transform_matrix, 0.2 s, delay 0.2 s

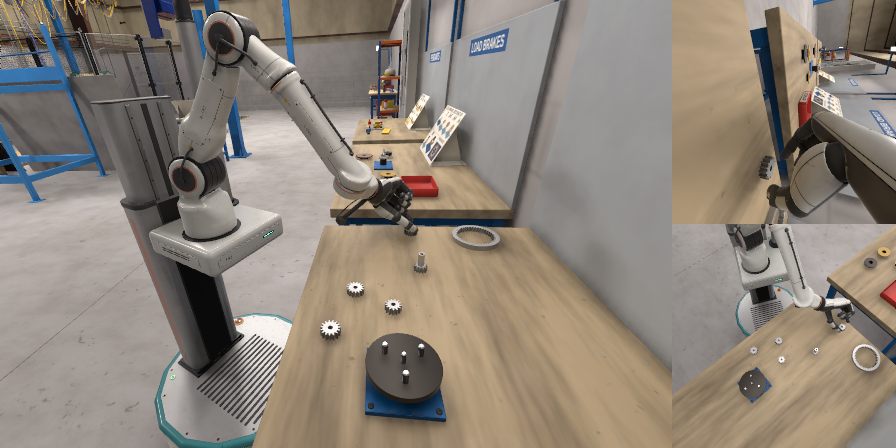R 570 347 40, 66 35 -66, -48 88 -3, 31, tips 21 30 177, 22 104 178, 9 62 106, -14 57 94, -31 56 84. Base. Camera 832 -486 470, -49 75 -45, 85 52 -5
matrix: -0.571 -0.482 0.664 0.570 -0.336 0.876 0.347 0.347 -0.749 -0.025 -0.662 0.040; gripper: 0.031; thumb: 0.021 0.030 0.177; index: 0.022 0.104 0.178; middle: 0.009 0.062 0.106; ring: -0.014 0.057 0.094; little: -0.031 0.056 0.084
base: 0.000 0.000 0.000

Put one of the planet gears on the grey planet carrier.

matrix: -0.570 -0.482 0.666 0.570 -0.336 0.876 0.346 0.348 -0.750 -0.026 -0.661 0.018; gripper: 0.022; thumb: 0.021 0.037 0.177; index: 0.021 0.097 0.178; middle: 0.009 0.062 0.105; little: -0.030 0.055 0.084
